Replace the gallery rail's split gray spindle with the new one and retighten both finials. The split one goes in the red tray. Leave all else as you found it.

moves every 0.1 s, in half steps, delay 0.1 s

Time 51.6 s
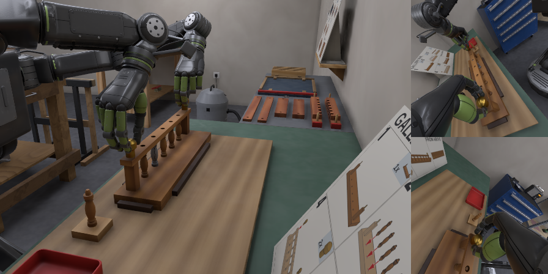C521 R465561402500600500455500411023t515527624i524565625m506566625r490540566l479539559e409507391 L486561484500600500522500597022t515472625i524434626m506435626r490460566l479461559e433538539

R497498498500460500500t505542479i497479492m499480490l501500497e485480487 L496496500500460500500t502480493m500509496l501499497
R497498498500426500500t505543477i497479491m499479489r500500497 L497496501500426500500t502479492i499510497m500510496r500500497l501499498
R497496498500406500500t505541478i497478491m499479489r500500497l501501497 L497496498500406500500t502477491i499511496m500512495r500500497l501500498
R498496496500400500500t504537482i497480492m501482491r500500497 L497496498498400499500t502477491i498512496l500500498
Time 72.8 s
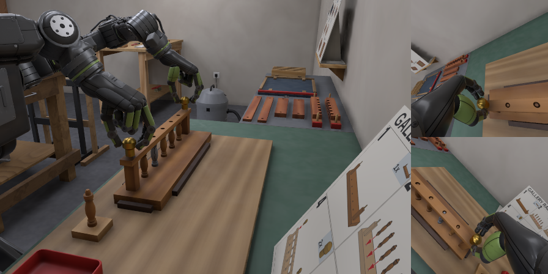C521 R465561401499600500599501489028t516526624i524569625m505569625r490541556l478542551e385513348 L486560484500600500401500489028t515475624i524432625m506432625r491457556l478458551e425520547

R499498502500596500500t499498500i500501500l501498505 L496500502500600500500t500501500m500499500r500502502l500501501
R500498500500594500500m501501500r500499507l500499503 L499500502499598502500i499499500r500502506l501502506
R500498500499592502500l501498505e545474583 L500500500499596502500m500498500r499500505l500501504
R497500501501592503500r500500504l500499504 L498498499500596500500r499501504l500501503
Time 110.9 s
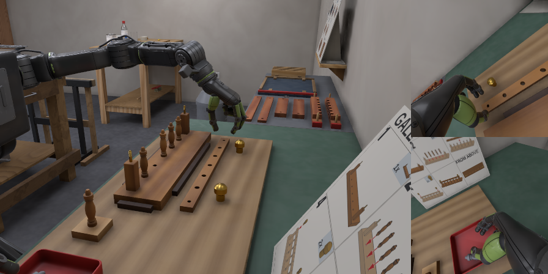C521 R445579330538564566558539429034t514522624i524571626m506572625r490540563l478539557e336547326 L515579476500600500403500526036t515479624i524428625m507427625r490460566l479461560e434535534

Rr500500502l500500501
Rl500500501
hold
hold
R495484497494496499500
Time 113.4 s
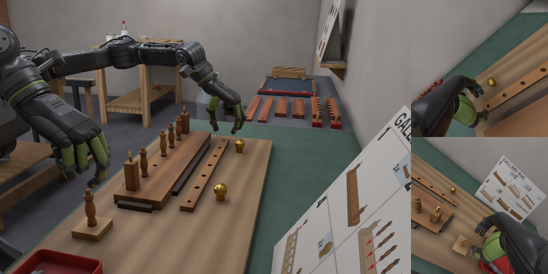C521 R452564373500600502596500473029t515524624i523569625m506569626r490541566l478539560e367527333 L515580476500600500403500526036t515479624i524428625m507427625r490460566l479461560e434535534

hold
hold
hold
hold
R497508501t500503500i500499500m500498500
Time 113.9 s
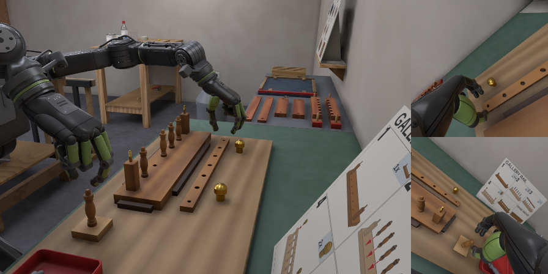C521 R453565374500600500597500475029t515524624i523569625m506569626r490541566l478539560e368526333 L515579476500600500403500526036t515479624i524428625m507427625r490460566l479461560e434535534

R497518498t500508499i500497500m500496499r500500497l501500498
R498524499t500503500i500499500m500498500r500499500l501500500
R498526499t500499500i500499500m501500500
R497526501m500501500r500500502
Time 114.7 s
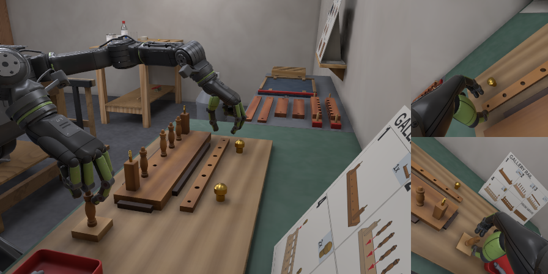C521 R453573374500600500597500475026t515526624i523567625m506567625r490540566l479539560e368530332 L515580476500600500403500526036t515479624i524428625m507427625r490460566l479461560e434535534

Rt500505500i500496500m500495500
hold
Ri500496500m500495500
Rt500504500i500495500m500495500
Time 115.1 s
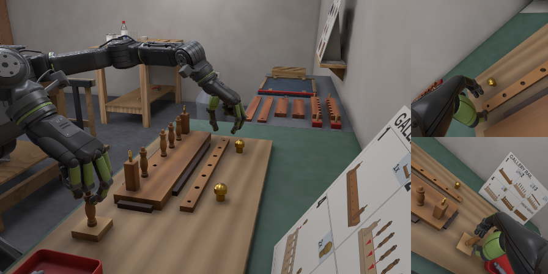C521 R452573374500600500597500475018t515530624i523564625m506563625r490540567l479539560e368530332 L515579476500600500403500526036t515479624i524428625m507427625r490460566l479461560e434535534

Rt500504500m500495500
Ri500495500m500495500
Rt500504500i500495500m500495500
Rt500501500i500499500m500499500
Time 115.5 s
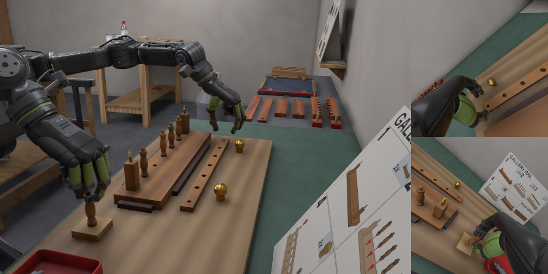C521 R453573374500600500597500475011t515533625i524559626m506558626r490540567l479539560e368530332 L515579476500600500403500526036t515479624i524428625m507427625r490460566l479461560e434535534

Rt500505498i500499499m500498498r500500498l500500499
Rt501508497i499498498m500498498r500500497l500500497
hold
Rt500505499i499497499r500500497
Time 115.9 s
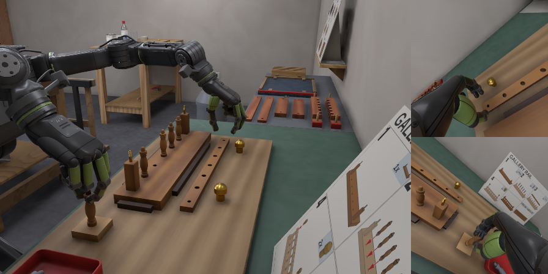C521 R453573374500600500597500475009t516535624i524559625m506557625r490540564l479539558e368530332 L515580476500600500403500526036t515479624i524428625m507427625r490460566l479461560e434535534

Rm500497499r500500497l500500498
Rl500500498
Rr500501498l500501498
R496494502
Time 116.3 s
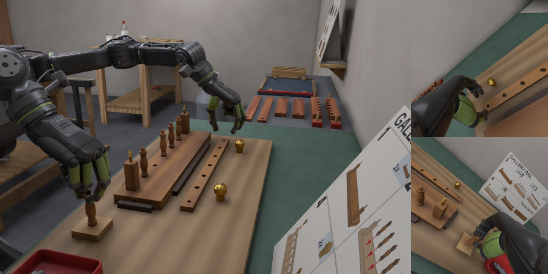C521 R453573374500600500597500475009t516534624i523559625m506557625r490540561l479540555e368530332 L515579476500600500403500526036t515479624i524428625m507427625r490460566l479461560e434535534

R498480503
R499460502e502480505
R499434502
R498414503
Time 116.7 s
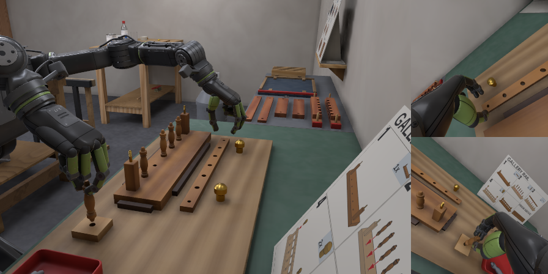C521 R452567374500600500597500475009t516534624i523559625m506557625r490541560l478540555e368528333 L515579476500600500403500526036t515479624i524428625m507427625r490460566l479461560e434535534

R500400509
R503400520
R513422546
R525450574e549450547
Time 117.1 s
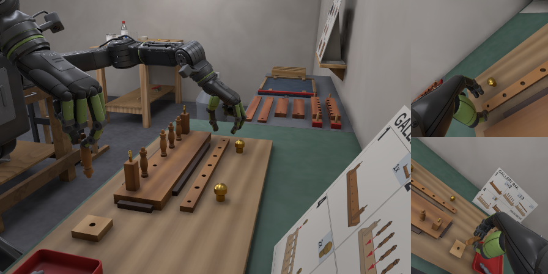C521 R453547377500600500597500475009t516534624i523559625m506557625r490541560l478540555e370520336 L515579476500600500403500526036t515479624i524428625m507427625r490460566l479461560e434535534

R530476593e556454555
R531492603e563464559
R533498604e565470564
R533498604
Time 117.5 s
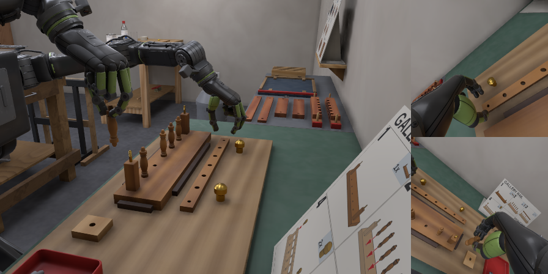C521 R461542397500600500597500475009t516534624i523559625m506557625r490541560l478540555e382510347 L515579476500600500403500526036t515479624i524428625m507427625r490460566l479461560e434535534

R533500604
R532500601
R530514593
R525534581
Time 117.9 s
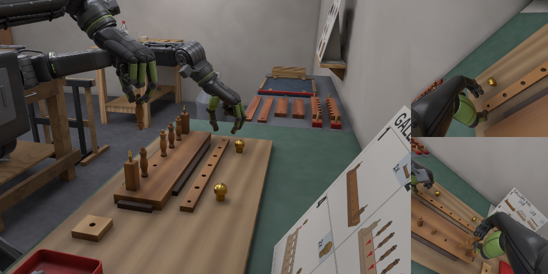C521 R468543420500600499597500475009t516534624i523559625m506557625r490541560l478540555e396505364 L515580476500600500403500526036t515479624i524428625m507427625r490460566l479461560e434535534

R516564553
R507584525
R500576504e514526499
R498552499
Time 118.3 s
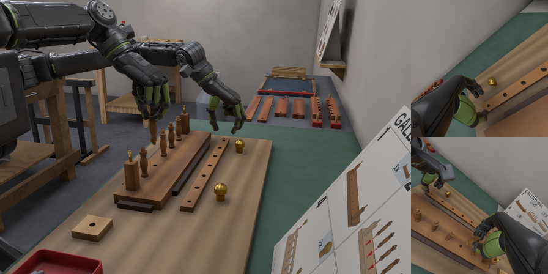C521 R472558430500600499597500475009t516534624i523559625m506557625r490541560l478540555e404509372 L515580476500600500403500526036t515479624i524428625m507427625r490460566l479461560e434535534

R497524498
hold
hold
hold
hold
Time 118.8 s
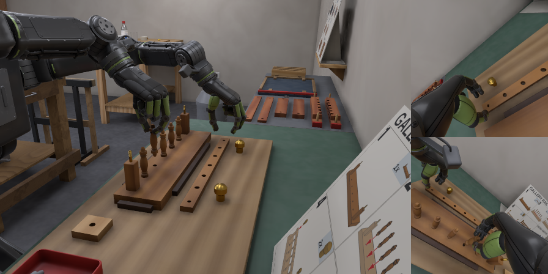C521 R472563430500600500597500475009t516534624i523559625m506557625r490541560l478540555e404511372 L515580476500600500403500526036t515479624i524428625m507427625r490460566l479461560e434535534

hold
hold
R497500498
hold
hold
R498498499
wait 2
R498500496
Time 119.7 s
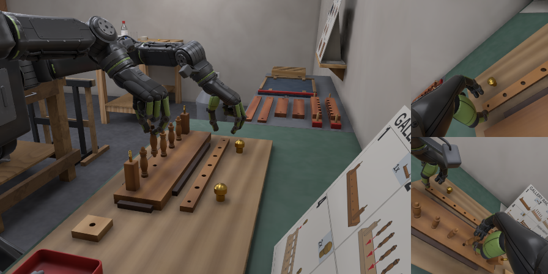C521 R472564429500600500597500475009t516534624i523559625m506557625r490541560l478540555e404512371 L515580476500600500403500526036t515479624i524428625m507427625r490460566l479461560e434535534

R498504496
R498512496
R499518497
R498516499t499506499i500497500m500498500r500501499
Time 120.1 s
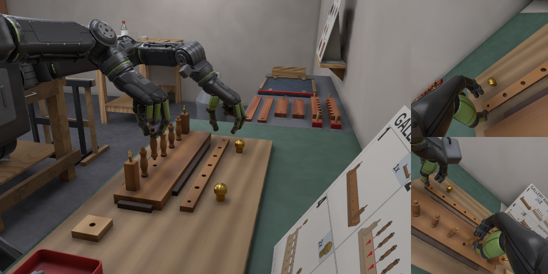C521 R472566429500600500597500475009t516534624i523559625m506557625r490541560l478540555e405512371 L515580476500600500403500526036t515479624i524428625m507427625r490460566l479461560e434535534

R498512499
R497510498
R496510500
R497510501
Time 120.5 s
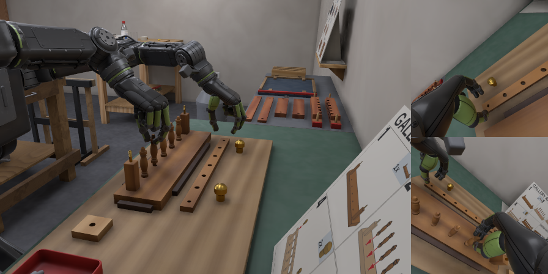C521 R472569429500600499597500475009t515535625i524559626m506558626r490542560l478540555e405514370 L515580476500600500403500526036t515479624i524428625m507427625r490460566l479461560e434535534

R500510500
R498506499
R498504499
hold
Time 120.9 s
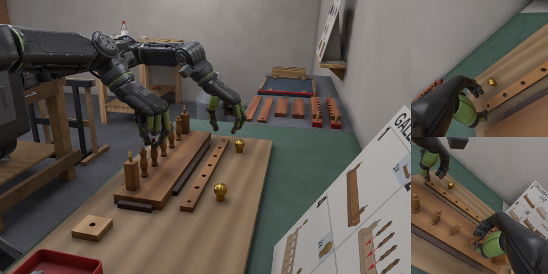C521 R472571429500600500597500475009t515534625i524559626m506558626r490542560l478540555e406515370 L515580476500600500403500526036t515479624i524428625m507427625r490460566l479461560e434535534

hold
Rt501506498i499497499m500497499l500500499
Rt501507497m500496498r500500499
Ri499496498r500500498l500500498
Rt502507498
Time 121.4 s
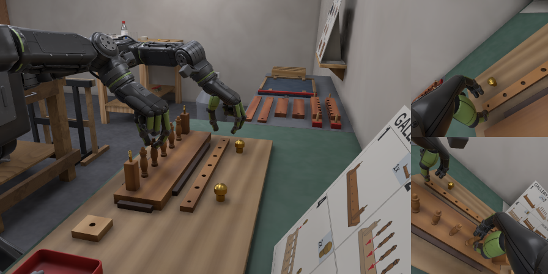C521 R472571429500600500597500475008t515535624i524559626m506557626r490542559l478541554e406515370 L515580476500600500403500526036t515479624i524428625m507427625r490460566l479461560e434535534

R498500499t501506499i500497499m500498499
Rt500502500i500499500m500499500r500500501l500500501
Rt500499500i500501501m500502501
Rt500497499i499504500m500504500
Rt500495500i500506500m500506500
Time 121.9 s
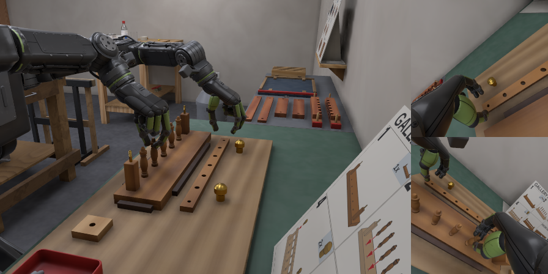C521 R472571429500600500597500475010t515533624i524559626m507557626r490542559l478541553e406515370 L515580476500600500403500526036t515479624i524428625m507427625r490460566l479461560e434535534

Rt500492500i500509500m500510500r500500502l500500502
Rt500495500i500506500m500507500r500500503l500500503
Ri500502500r500500504
hold
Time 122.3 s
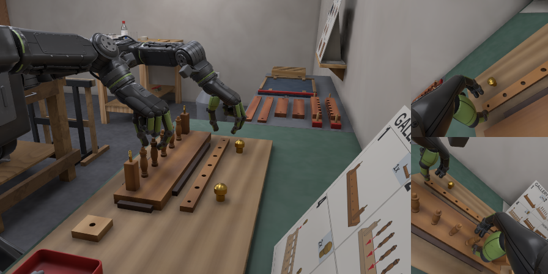C521 R472572429500600500597500475025t515527624i524567626m507566626r490541561l478540555e406515370 L515580476500600500403500526036t515479624i524428625m507427625r490460566l479461560e434535534

Rl500500502
R498494499t500495501i500505500m500505500r500500502
R497476501
R498454499r500499502l501499502
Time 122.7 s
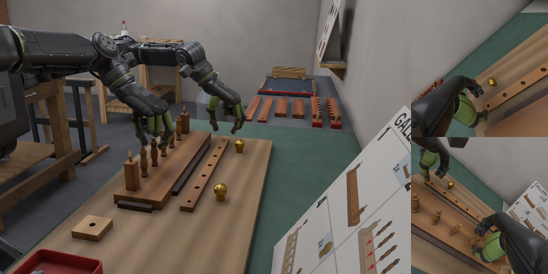C521 R472571429500600500597500475030t515525624i524569626m507569625r490541564l478540558e406515370 L515580476500600500403500526036t515479624i524428625m507427625r490460566l479461560e434535534

R503444490t500498500
R511448476l501499501
R528468451
R544490426
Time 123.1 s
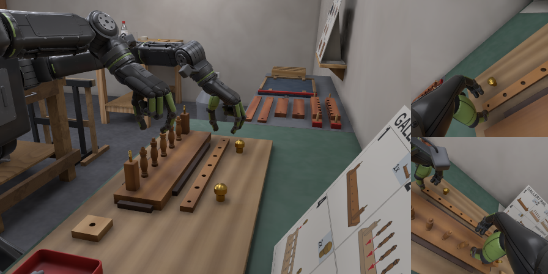C521 R474560425500600500597500475035t515522625i524572626m507572625r490541566l479539560e404512370 L515579476500600500403500526036t515479624i524428625m507427625r490460566l479461560e434535534

R553502411
R555504407
R553512411
R548528419
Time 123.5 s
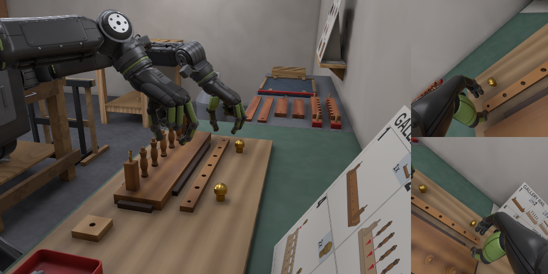C521 R486561406499600500597501475035t515522625i524572626m507572625r490541566l479539559e402516364 L515580476500600500403500526036t515479624i524428625m507427625r490460566l479461560e434535534

R537558438e507532488
R523578463
R509570484 L497498501
R499552497
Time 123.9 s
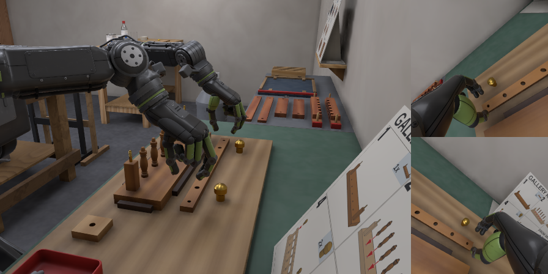C521 R494575394499600500597501475035t515522625i524572626m507572625r490541566l479539559e403523361 L515580476500600500403500526036t515479624i524428625m507427625r490460566l479461560e434535534

R497526501
hold
R497498501
hold
hold
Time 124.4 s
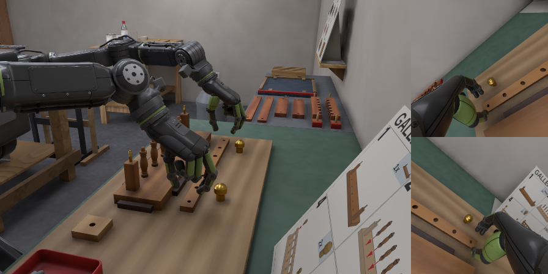C521 R494580394500600500597500475035t515522625i524572626m507572625r490541566l479539559e404526360 L515579476500600500403500526036t515479624i524428625m507427625r490460566l479461560e434535534

R496510502 L496510500
R496522502 L493522501
R499526502 L494526503500498500500
R499524502500498500500 L495526502
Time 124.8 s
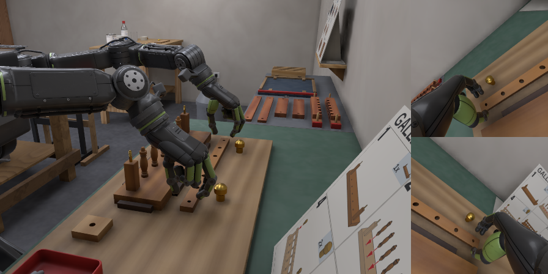C521 R493583394500600500597500475035t515522625i524572626m507572625r490541566l479539559e404528360 L514583476500600500403500526036t515479624i524428625m507427625r490460566l479461560e434536535

R497524501 L496524500
R496520500 L497520501
R497510501 L497510501
hold
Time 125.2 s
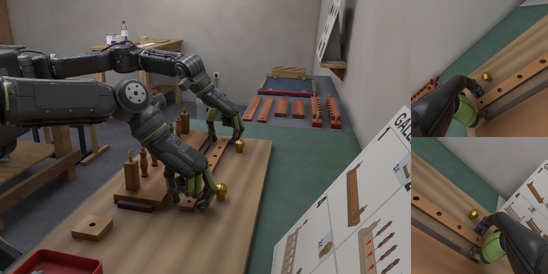C521 R493588394500600500597500476035t515522625i524572626m507572625r490541566l479539559e404530359 L514588476500600500403500525036t515479624i524428625m507427625r490460566l479461560e434539535

hold
Rt500506500i500494500m500495500 Lt500496500i500505500m500504500
hold
Ri500494500m500495500 Lt500496500m500504500
Rt500505500i500494500m500494500 Lt500496500i500505500m500504500
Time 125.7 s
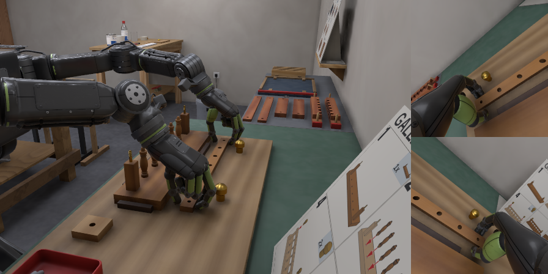C521 R494588394500600500597500476028t515525625i524568626m507569626r490541566l479539559e405530359 L514588476500600500403500525030t515476624i524431625m507430625r490460566l479461560e434539536

Rt500505500i500493500 Li500505500m500504500
Rt500501500i500498500m500499500 Lt500497500i499505500m500504500
Rt501510497i499495498m499497498r500500499l500500499 Lt500501500i499499500m500504500
Rt502519494i498491496m499493496r500500497l500500497 Lm500502500
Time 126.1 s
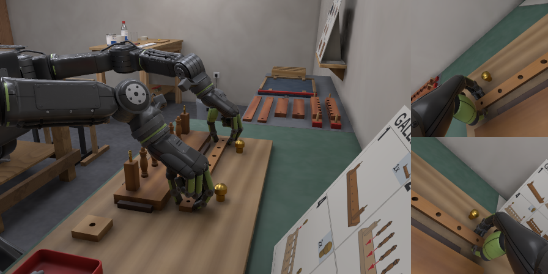C521 R494588394500600500597500476023t515527625i524565626m507565626r490541566l479539559e405530359 L514588476500600500403500525024t515474624i524435626m507435625r490460566l479461560e434539536

Rt503524491i498488495m499489495 Lt500492498i499505499m499503499r500500499l500500499
Rt502523492i498488496r500500497l501500497 Lt501482495i499510497m499506497r500500497l500500497
Ri498487496r500500497l501501498 Lt502476493i499513497m499509496l501500497
Rl501501498 Lr500500497
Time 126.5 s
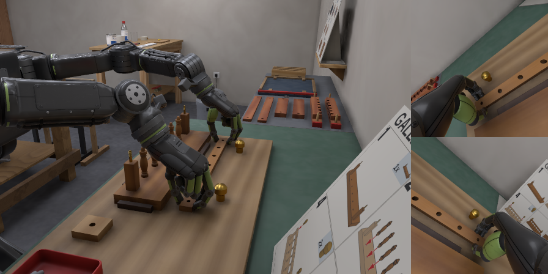C521 R494589394500600500597500476020t515529624i524565625m506565625r490540562l479539556e405530359 L514588476500600500403500525021t515472624i523436625m506436625r490460564l479461558e434539536

Rr500500497l500500498 Lm500509496r500500497l501499497
Rl500500498 Li498512496
Rr499500497l500500498 Lr500500497
R497494501 L497494501r500499497l500500498
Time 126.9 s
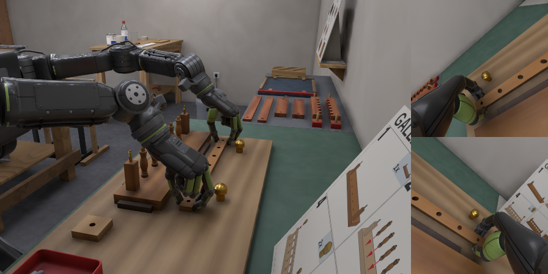C521 R494588394500600500597500476020t515529624i524564625m506565625r491540559l479540554e405530359 L514588476500600500403500525021t515472624i524436626m506436625r490460561l479460555e434539536

R497476501r500501498l500501498 L497478501
R497454501 L497454501r500499497l500500498
R497428501 L497428501
R497410501r499501499l500501499 L497410501e497458485
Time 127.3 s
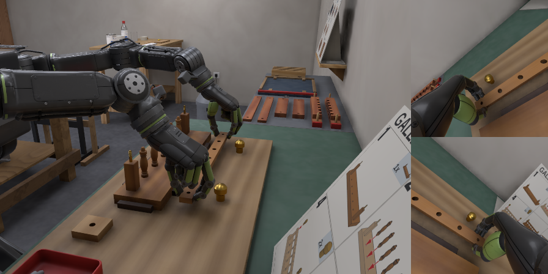C521 R494582394500600500597500476020t515529624i524564625m506565625r490541557l478541552e404528359 L514582476500600500403500525021t515472624i523436625m506436625r490459558l478460553e434537535

R493402501 L493402501r500499499l500499499e495452485
R482406504 L485404503
R459420511r500502499 L462420511
R435440518 L435442518r500499499l500499499
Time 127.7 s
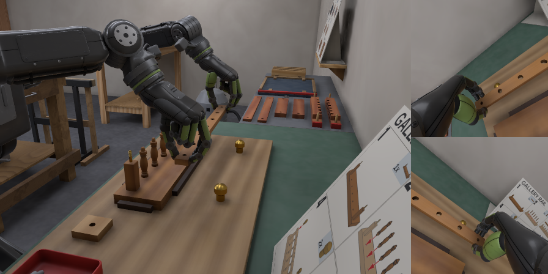C521 R491562395500600500597500476020t515529624i524564625m506565625r490542556l478542551e402520361 L511561477500600500403500525020t515472624i523437625m506436625r490458557l478459552e432527534

R415466523500502500500 L415466523
R408486524 L410486525e466488568
R414498522 L416498522500502500500
R426504518e469490478 L430506518
